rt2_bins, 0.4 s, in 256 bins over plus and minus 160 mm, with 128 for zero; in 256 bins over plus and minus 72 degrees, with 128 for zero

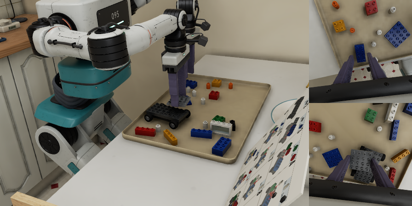R 389 -58 823, 1 0 -100, 2 -100 0, 63. L 338 184 814, 0 0 -100, -16 -99 0, 42. Base. Camera 744 -976 1310, -39 80 -45, 91 40 -7

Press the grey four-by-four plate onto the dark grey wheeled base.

0 83 112 119 129 128 110 156 128 128 128 128 128 128 172 128 128 128
